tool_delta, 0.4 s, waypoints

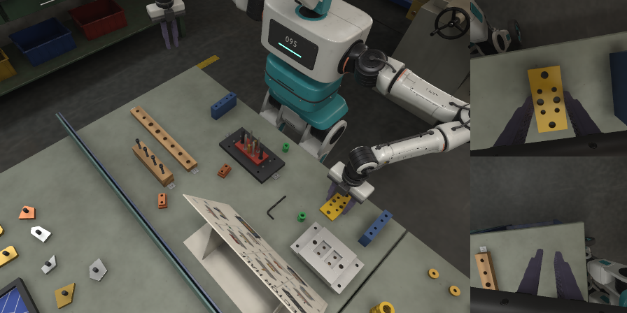R -246 790 1105, 0 100 -1, 89 1 46, 22. L 351 971 492, 1 100 0, 66 0 -75, 56. Base. Camera 983, 1 82 58, 100 -1 0

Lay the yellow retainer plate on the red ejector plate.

R500500500500500500500 L501500458500500500490 B500500500
